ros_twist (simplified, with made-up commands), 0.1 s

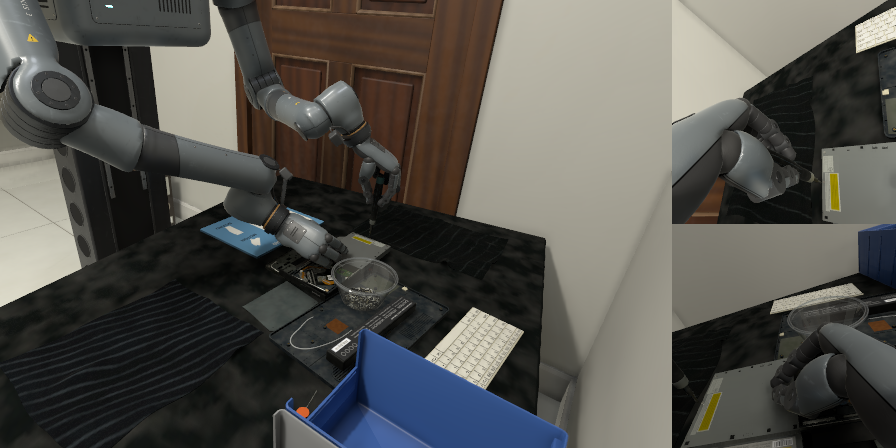R 471 158 533, 25 74 -63, 95 -32 1, 0, tips 17 42 123, 24 53 126, 6 44 71, -13 41 63. L 484 272 625, -7 6 -100, -84 -55 3, 8, tips 17 -34 123, 25 -58 124, 6 -59 124, -14 -43 56. Base. Camera 883 -468 960, -50 74 -44, 81 59 7

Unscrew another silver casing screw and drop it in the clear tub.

right_twist: {linear: {x: 0.000, y: 0.000, z: 0.000}, angular: {x: 0.00, y: 0.00, z: 0.00}}
right_gripper: {position: 0.000}
right_thumb: {thumb_x: 0.000, thumb_y: 0.000, thumb_z: 0.000}
right_index: {index_x: 0.000, index_y: 0.000, index_z: 0.000}
right_middle: {middle_x: 0.000, middle_y: 0.000, middle_z: 0.000}
right_ring: {ring_x: 0.000, ring_y: 0.000, ring_z: 0.000}
left_twist: {linear: {x: 0.007, y: 0.004, z: -0.001}, angular: {x: -0.09, y: 0.09, z: -2.12}}
left_gripper: {position: 0.000}
left_thumb: {thumb_x: 0.000, thumb_y: 0.000, thumb_z: 0.000}
left_index: {index_x: 0.000, index_y: 0.000, index_z: 0.000}
left_middle: {middle_x: 0.000, middle_y: 0.000, middle_z: 0.000}
left_ring: {ring_x: 0.000, ring_y: 0.000, ring_z: 0.000}
cmd_vel: {linear: {x: 0.000, y: 0.000}, angular: {z: 0.00}}
